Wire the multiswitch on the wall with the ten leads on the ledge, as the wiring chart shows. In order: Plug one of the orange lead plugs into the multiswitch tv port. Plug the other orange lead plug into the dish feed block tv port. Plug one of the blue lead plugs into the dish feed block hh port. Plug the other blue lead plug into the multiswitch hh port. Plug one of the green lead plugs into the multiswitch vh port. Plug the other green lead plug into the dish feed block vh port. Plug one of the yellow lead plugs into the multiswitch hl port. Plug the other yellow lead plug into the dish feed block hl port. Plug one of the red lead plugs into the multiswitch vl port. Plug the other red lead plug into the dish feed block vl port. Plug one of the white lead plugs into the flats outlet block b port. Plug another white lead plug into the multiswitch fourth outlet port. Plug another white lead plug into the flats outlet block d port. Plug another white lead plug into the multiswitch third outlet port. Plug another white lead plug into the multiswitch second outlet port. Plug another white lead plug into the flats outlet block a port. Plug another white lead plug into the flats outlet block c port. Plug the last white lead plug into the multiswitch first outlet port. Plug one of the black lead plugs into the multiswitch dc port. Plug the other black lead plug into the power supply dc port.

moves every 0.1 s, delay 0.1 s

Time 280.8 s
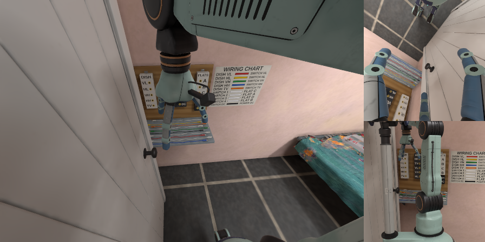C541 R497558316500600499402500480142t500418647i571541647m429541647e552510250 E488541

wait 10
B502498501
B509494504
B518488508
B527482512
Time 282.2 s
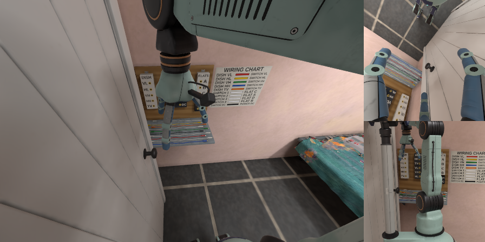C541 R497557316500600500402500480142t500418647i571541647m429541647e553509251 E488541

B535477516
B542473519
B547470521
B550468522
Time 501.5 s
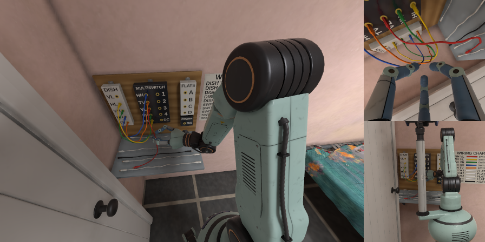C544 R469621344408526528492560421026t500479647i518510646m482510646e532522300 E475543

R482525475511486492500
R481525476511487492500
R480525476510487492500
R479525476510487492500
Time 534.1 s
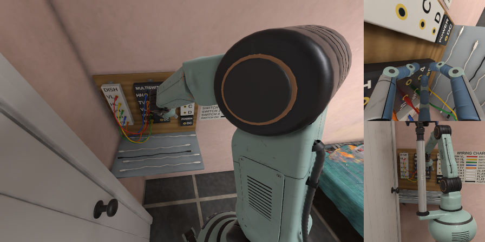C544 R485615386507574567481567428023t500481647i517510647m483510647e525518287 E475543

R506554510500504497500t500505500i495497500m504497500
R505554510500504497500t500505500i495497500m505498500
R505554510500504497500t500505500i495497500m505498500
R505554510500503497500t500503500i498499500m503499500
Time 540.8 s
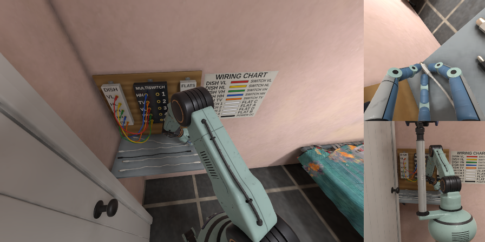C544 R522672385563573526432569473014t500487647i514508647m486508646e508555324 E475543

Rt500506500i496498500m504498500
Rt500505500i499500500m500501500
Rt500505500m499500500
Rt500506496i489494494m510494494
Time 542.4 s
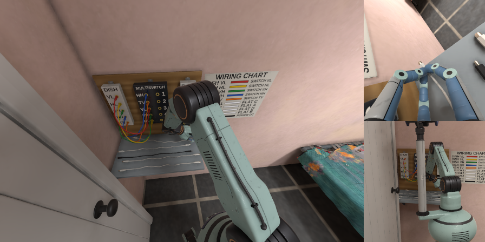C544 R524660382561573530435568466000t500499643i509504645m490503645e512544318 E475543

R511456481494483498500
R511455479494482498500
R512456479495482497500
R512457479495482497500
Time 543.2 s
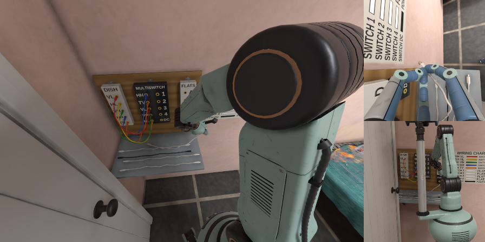C544 R533622365544575549470564429000t500499643i509504645m490503645e535513279 E475543

R506464484497482497500
R501466489498482497500
R492470500498481497500
R481474512498481498500
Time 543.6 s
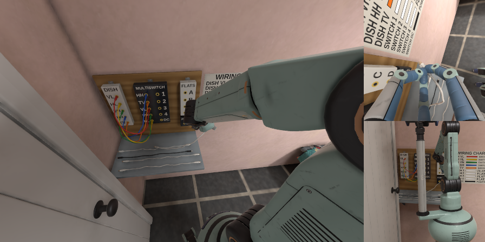C544 R533607361532575558494562422000t500499643i509504645m490503645e544509261 E475543

R471479524499482498500
R465483531499483498500
R462486534500484499500
R462488535500485499500
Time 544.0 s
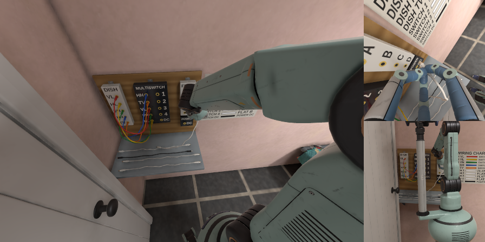C544 R518599373518576563516561422000t500499643i509504645m490503645e542509265 E475543

R466490533501487499500
R474494528501490499500
R484496520501494500500
R493498512501497501500
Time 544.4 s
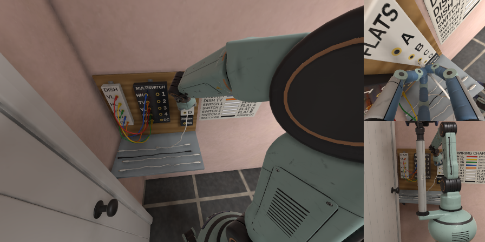C544 R506596385509575565528561426000t500499643i509504645m490503645e537511274 E475543

R498499505
R500500501500500500500
hold
hold
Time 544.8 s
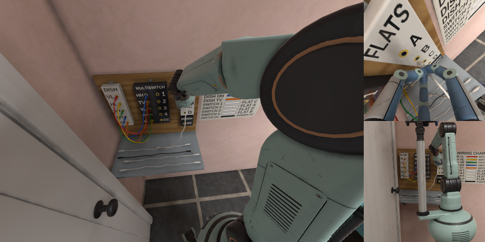C544 R505595387508575566528561426000t500499643i509504645m490503645e537511275 E475543

hold
R501500502500499500500
R502499504500498501500
R502499506
R501499506499499501500
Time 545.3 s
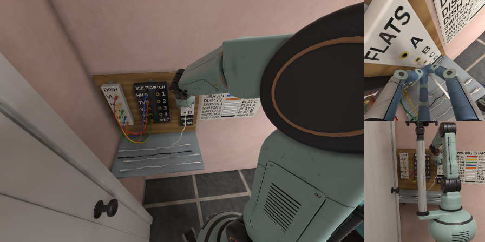C544 R506595388507575566529562427000t500499643i509504645m490503645e537512276 E475543

R500500505
R500500505
R500500504
R500500504
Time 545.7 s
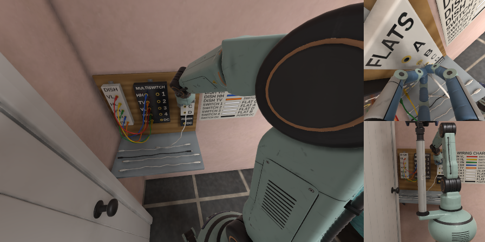C544 R506595390506576565529561426000t500499643i509504645m490504645e537512278 E475543

hold
hold
Rt500521484
hold
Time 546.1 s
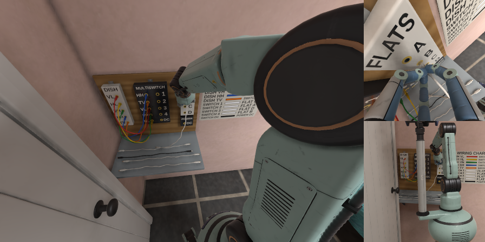C544 R506595391506576565529561426000t500499642i509504645m490504645e536512278 E475543

R500500503
R499500506502500500500
R498501509503499500500
R498501511503499500500
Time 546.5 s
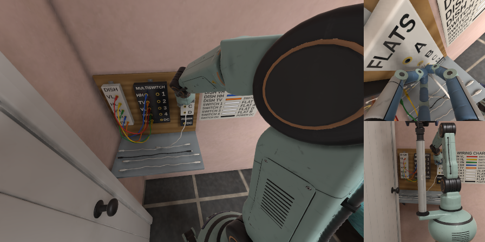C544 R506595392506575566530562427000t500500642i509506646m490505645e536512279 E475543

R499500512503499501500
R499500510503499501500
hold
R499501506501500500500t500518485
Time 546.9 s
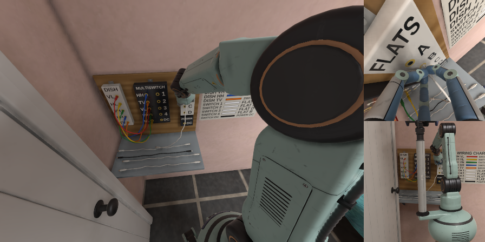C544 R505595393505573568530564429000t500501641i508507645m490505646e536512279 E475543

hold
hold
R500501501
R501501497
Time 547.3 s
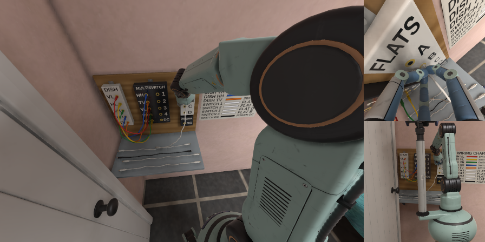C544 R506595393505573568530564429000t500501642i508506645m490504646e536512279 E475543

R501501497
hold
R500500498
hold
R500500500
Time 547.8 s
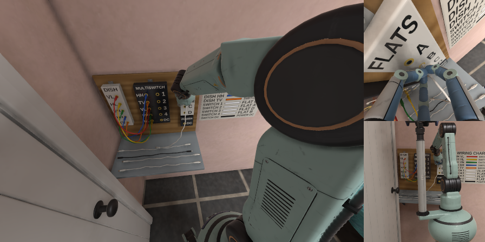C544 R506595392505572569530565430000t500500642i508505645m490503645e536512277 E475543

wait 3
Ri467481469
Rt500515489i472483476m529486476
Rt500501498i486492491m515494491
Rt500488503i501500500m501502500
Rt500486504i504503502m497505502
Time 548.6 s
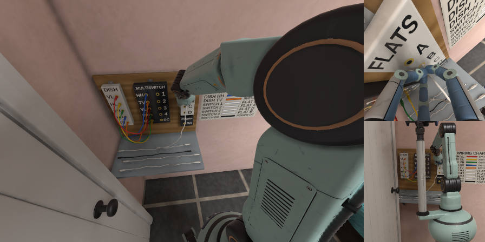C544 R506595392505573569530565430000t500498643i509504645m490503645e536512278 E475543

hold
Rm498505501
Rt500499501
hold
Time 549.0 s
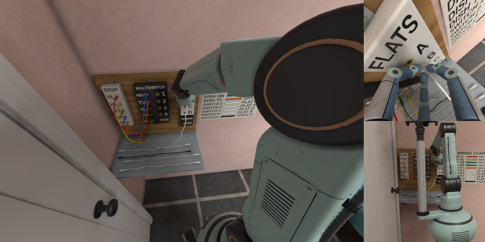C544 R506595392505573569530565430012t500486646i512507647m487507647e536512278 E475543

Rt500501501i500499500m501501500
hold
Rt500498500i501500499m500502500
R500500498m499502500
R501499495t500497500i502502500m498503500
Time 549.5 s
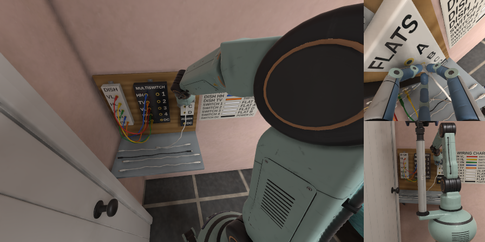C544 R506595392505573569530565430013t500485647i513507646m487508647e537512277 E475543

R500496493t500497500i503502500m497503500
R499494493t500496500i503502500m497502500
R498494494t500496500i504502500m496501500
R497494494t500497500
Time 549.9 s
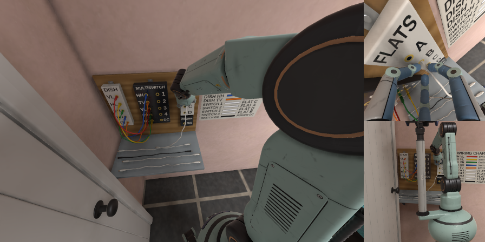C544 R505593389505573569530565430021t500481647i516509646m484510647e538511275 E475543

R489496488500498500500
R480498479499496500500
R472505472499493500500
R468515469498491500500
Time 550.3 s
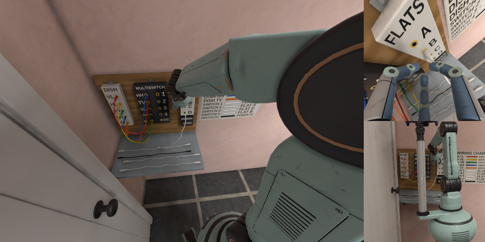C544 R497593381501573568534564431025t500480647i518510647m482510647e539510270 E475543

R469525469497490500500
R472533471497489500500
R478540473496488500500
R483544475495487500500
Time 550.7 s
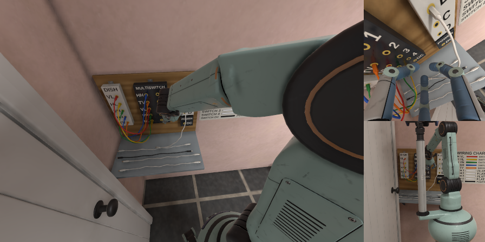C544 R485606368491576565545561435025t500480647i518510647m482510647e537510271 E475543

R485547476494487500500
R486548477494486499500
R487548480493486499500
R487548481491486500500
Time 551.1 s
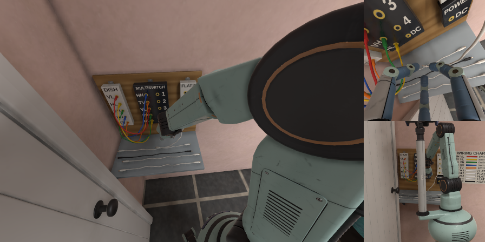C544 R478627357480581555559555440025t500480647i518510647m482510647e531513278 E475543

R486547484491486500500
R484546487491485499500
R480545492490484499500
R477543500490484499500
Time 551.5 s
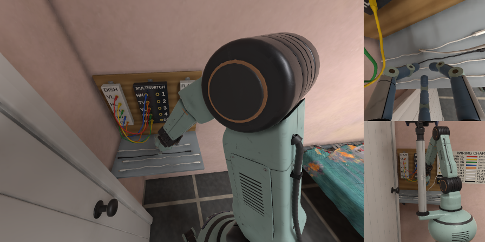C544 R471648351471588537572546448025t500480647i518510647m482510647e521520291 E475543

R475537512491484500500
R477526524493486500500
R483518531495487499500
R491514536496488498500
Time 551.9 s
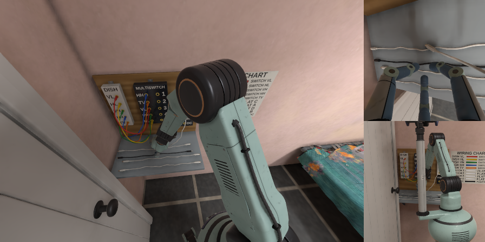C544 R461661359465592519583539460025t500480647i518510647m482510647e513533306 E475543

R497510532498491498500
R500507520499495499500
R501504508500498500500
hold
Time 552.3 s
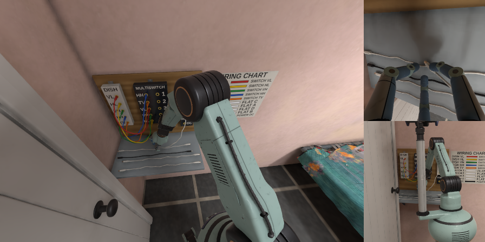C544 R461665368466593513587537467025t500480647i518510647m482510647e512539313 E475543

hold
hold
R500496500t500489500i509505500m491505500
R500493500t500487500i511507500m489506500
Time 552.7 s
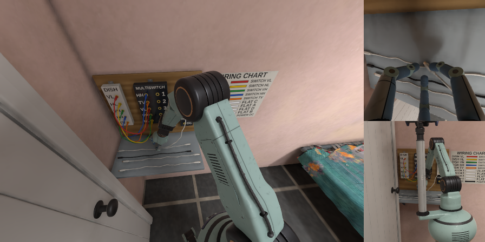C544 R461665368466593514587537467028t500478647i519511647m481511647e512539313 E475543

R500494500i510506500
hold
R500500500
hold
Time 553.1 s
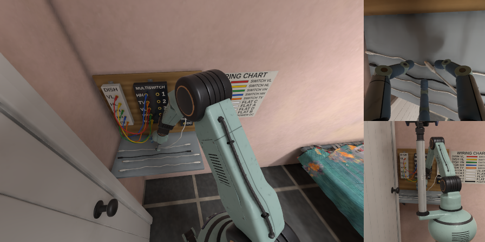C544 R461663368466593514587537467050t500467647i528516647m471516647e513538312 E475543

R500501500500500499500t500506500i495497500m506497500
R500504500t500512500i489494500m511494500
R500508500500501498500t500509500i492495500m508496500
R501511500t500508497i489494496m511494496
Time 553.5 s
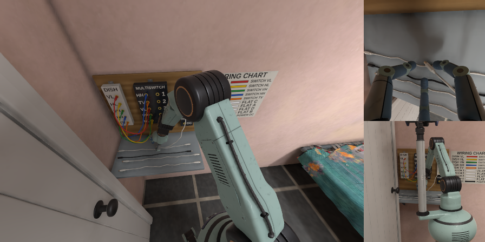C544 R461665368468594514587535467032t500476647i521512647m479512647e512539313 E475543

R502512499500500498500t500503500i497498500m503498500
R503510499500500499500t500509497i489494495m511493495
R503507500t500516493i481489489m519489489
Rt500502499i497498499m503498499
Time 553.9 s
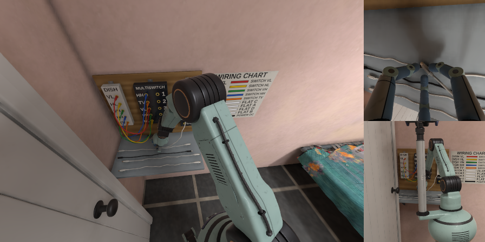C544 R462669368469594514588534467009t500486643i510506642m490506642e511541314 E475543

Rt500494503i508504504m492505504
R500500499
Ri508505504
Rt500498501i505505503
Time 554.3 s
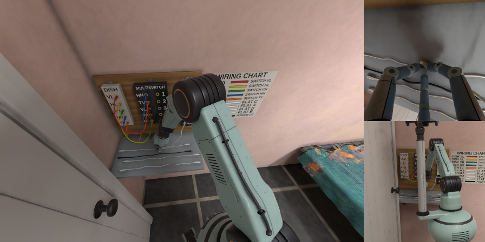C544 R462669368469594514588534467022t500480646i517508645m483510646e511541314 E475543

hold
hold
hold
Ri499500500
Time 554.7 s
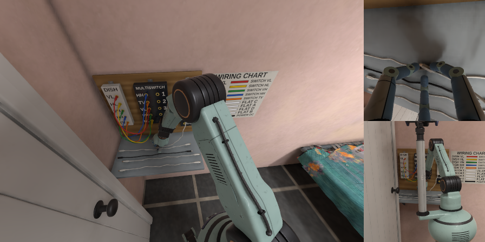C544 R462669368469594514588534467026t500480647i519511647m482510646e511541314 E475543

hold
hold
hold
hold
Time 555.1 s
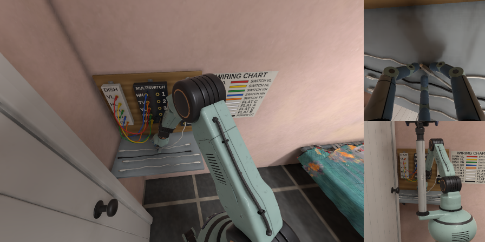C544 R462669368469594514588534467025t500479647i518511647m482510646e511541314 E475543

R502501500t500505500i495497500m503498501
R503503499
R503503499t500505500i495497499m504498500
Rt500505500i495497500m505497500
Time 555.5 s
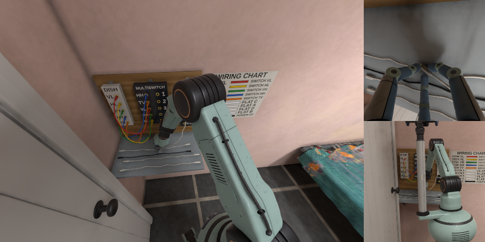C544 R463670368469594514588534467017t500484647i514508647m485509647e511541315 E475543

Rt500505500i495497500m505497500
Rt500505500m505497500
Rt500505500i499500499m501500499
Rt500505500
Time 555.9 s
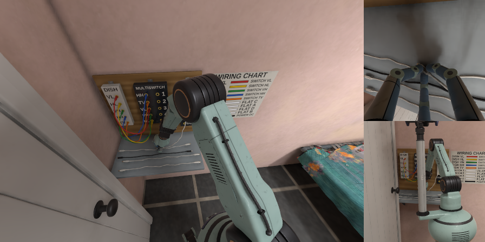C544 R463670368469594514588534467009t500490647i512506648m487507648e511541315 E475543

Rt500505497i490495495m510495495
Rt500515490i476486484m525486484
Rt500524482i465480471m535480471
Rt500525481i464481467m536480467
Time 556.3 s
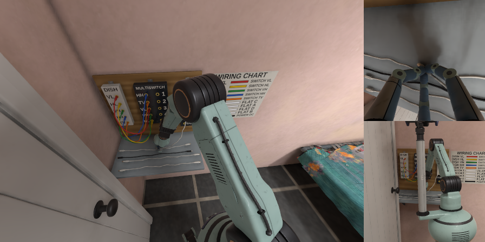C544 R463670368469594514588534467000t500496644i509502645m491503645e511541315 E475543

Rt500523483i465483468
hold
hold
hold
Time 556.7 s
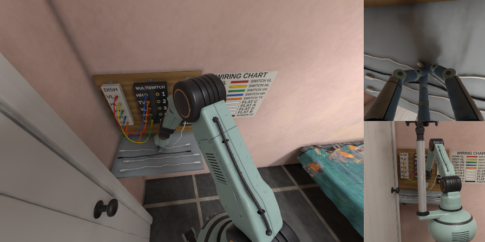C544 R463670368469594514588534467000t500497643i509502646m491503645e511541315 E475543

hold
R499497500
R499493500
R501487498500502500500
R504484493501504501500
R510484485504508501500
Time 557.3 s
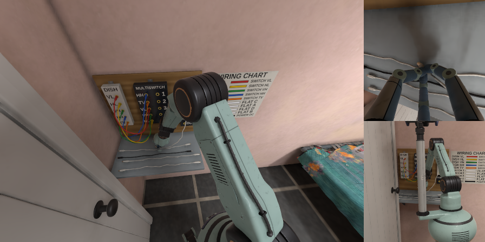C544 R463666367469594515587535465000t500497643i509502646m491503645e513537312 E475543

R515484478506512501500
R515483474506515501500
R512482475507515502500
R510482481506514502500
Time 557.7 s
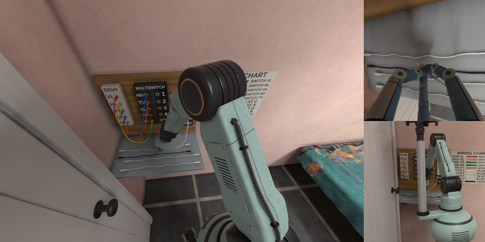C544 R469658358471591529578540452000t500497643i509502646m491503645e516527300 E475543

R509484487505512501500
R508484490504512500500
R509479493504514500500
R509474497504516502500
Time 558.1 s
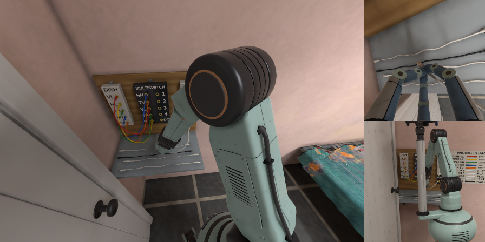C544 R473650353476588541567546442000t500497643i509502646m491503645e520520291 E475543

R509472503504517503500
R509472508503517503500
R507473515503517504500
R504472520503518505500
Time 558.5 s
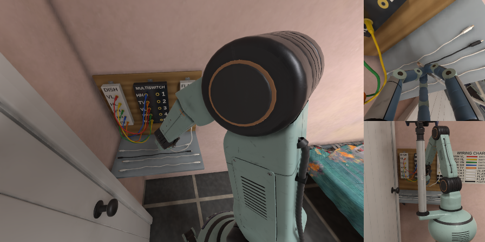C544 R477637355484584551548552430000t500497643i509502646m491503645e525516283 E475543

R502472527503518505500
R499472533502517505500
R493474538502515506500t500521484
R486478538502513506500
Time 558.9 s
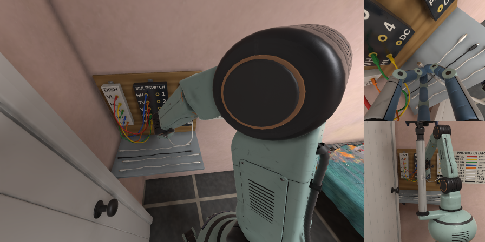C544 R477625368491581557524558422000t500497643i509502646m491503645e526516284 E475543

R482483534501511505500
R483489526501507503500
R488493518501503502500
R495497510
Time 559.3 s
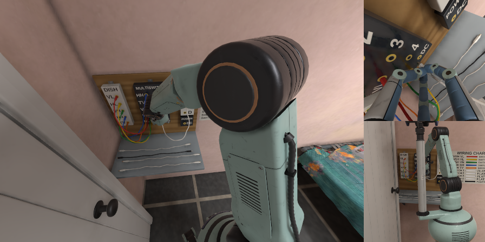C544 R470619381494580559510559420000t500497643i509502646m491503645e521520289 E475543

R499499504
hold
hold
R500500502500501501500
